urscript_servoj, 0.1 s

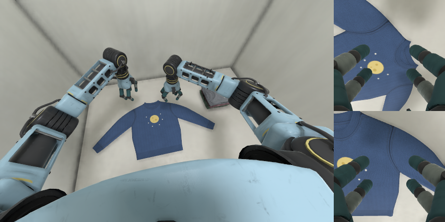R joints 60 27 -70 83 63 -92 140, 513 -117 940, 0 0 -100, 0 -100 0, 49, tips 19 -33 131, 19 33 131, -19 33 131, -19 -33 131. L joints 60 18 -58 71 -124 100 20, 551 109 978, -1 0 -100, 93 -38 -1, 50, tips 19 33 131, 19 -33 131, -19 -33 131, -19 33 131. Torso joints 796. Base. Camera 120 -13 1479, 49 -10 -87, -19 -98 0
servoj([1.0531, 0.4686, -1.2212, 1.4405, 1.1043, -1.5996, 2.4494]) # right
rq_move(142) # right
set_thumb([0.019, -0.033, 0.131]) # right
set_index([0.019, 0.033, 0.131]) # right
set_middle([-0.019, 0.033, 0.131]) # right
set_ring([-0.019, -0.033, 0.131]) # right
servoj([1.0529, 0.3103, -1.0083, 1.2477, -2.1632, 1.7417, 0.3570]) # left
rq_move(142) # left
set_thumb([0.019, 0.033, 0.131]) # left
set_index([0.019, -0.033, 0.131]) # left
set_middle([-0.019, -0.033, 0.131]) # left
set_ring([-0.019, 0.033, 0.131]) # left
set_torso([0.796])
set_base([0.000, 0.000, 0.0000])

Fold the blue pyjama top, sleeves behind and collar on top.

servoj([1.0432, 0.4482, -1.2309, 1.4007, 1.0894, -1.5719, 2.4354]) # right
rq_move(141) # right
set_thumb([0.019, -0.033, 0.132]) # right
servoj([1.0026, 0.2939, -0.9782, 1.2454, -2.2239, 1.7271, 0.5535]) # left
rq_move(140) # left
